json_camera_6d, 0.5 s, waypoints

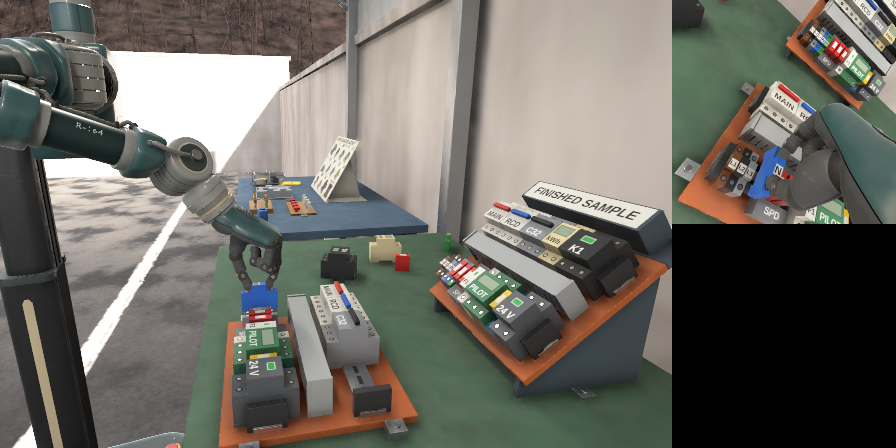R -127 96 683, 0 97 26, 98 -5 21, 10, tips 15 29 124, 15 62 125, 6 45 63, -10 43 56, -22 42 51. Base. Camera 390, 0 -96 -27
{"arm": {"position": [-0.127, 0.096, 0.683], "rotation": [-0.214, -0.256, 0.943, 0.977, -0.053, 0.207], "gripper": 0.010, "thumb": [0.015, 0.029, 0.124], "index": [0.015, 0.062, 0.125], "middle": [0.006, 0.045, 0.063], "ring": [-0.010, 0.043, 0.056], "little": [-0.022, 0.042, 0.051]}, "base": [0.000, 0.000, 0.000]}

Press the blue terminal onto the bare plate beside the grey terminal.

{"arm": {"position": [-0.127, 0.124, 0.688], "rotation": [-0.222, -0.253, 0.942, 0.975, -0.064, 0.213], "gripper": 0.000, "thumb": [0.016, 0.046, 0.119], "index": [0.018, 0.045, 0.120], "middle": [0.006, 0.045, 0.063], "ring": [-0.011, 0.044, 0.055], "little": [-0.021, 0.042, 0.051]}, "base": [0.000, 0.000, 0.000]}
